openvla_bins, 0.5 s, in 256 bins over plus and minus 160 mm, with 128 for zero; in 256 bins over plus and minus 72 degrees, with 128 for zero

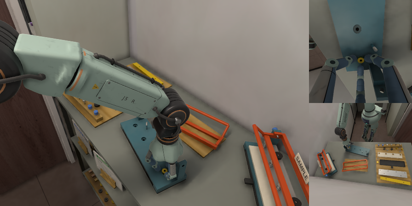R 32 205 650, -2 77 64, 99 11 -10, 24, tips 0 -20 146, 18 10 147, -17 10 146. Base. Camera 614, 3 -78 -63

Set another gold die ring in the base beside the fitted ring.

130 85 93 128 128 128 44 128 128 128 128 128 128 128 128 128 128 128 128
